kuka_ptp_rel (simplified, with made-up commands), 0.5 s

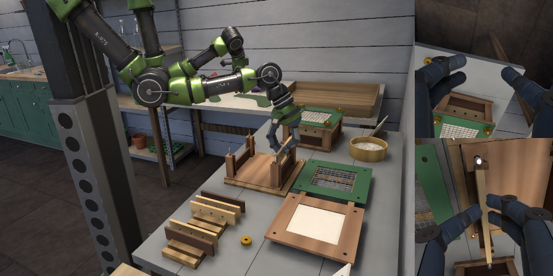R joints -22 26 69 -20 -68 -142, 628 -27 121, -12 3 -99, -97 22 12, 1, tips 0 -9 144, 12 9 146, -12 9 146. L joints 19 -4 121 -36 -97 -125, 404 399 203, 0 0 -100, 8 100 0, 41, tips 0 30 145, 12 -29 146, -12 -29 146. Torso joints 788. Base. Camera 715 -913 565, -32 86 -40, 95 31 -10

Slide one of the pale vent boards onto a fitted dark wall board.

R: PTP_REL {A1 0.05, A2 0.24, A3 -3.81, A4 -0.36, A5 3.64, A6 1.09}
R: GRIP(0.0)
